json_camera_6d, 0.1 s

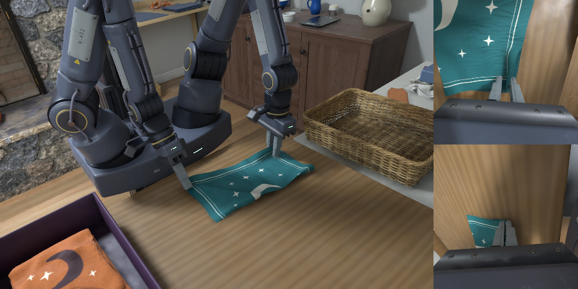R -79 103 827, 43 88 19, -38 -1 92, 2. L 165 15 920, 3 82 57, -54 -47 70, 15. Base. Camera 558, -10 -83 -55
{"right": {"position": [-0.079, 0.103, 0.827], "rotation": [-0.815, 0.471, -0.337, -0.385, -0.006, 0.923], "gripper": 0.002}, "left": {"position": [0.165, 0.015, 0.920], "rotation": [-0.844, 0.328, -0.425, -0.536, -0.468, 0.703], "gripper": 0.015}, "base": [0.000, 0.000, 0.000]}

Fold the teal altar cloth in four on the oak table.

{"right": {"position": [-0.079, 0.103, 0.827], "rotation": [-0.815, 0.471, -0.336, -0.384, -0.006, 0.923], "gripper": 0.003}, "left": {"position": [0.164, 0.014, 0.921], "rotation": [-0.844, 0.329, -0.424, -0.536, -0.467, 0.703], "gripper": 0.000}, "base": [0.000, 0.000, 0.000]}
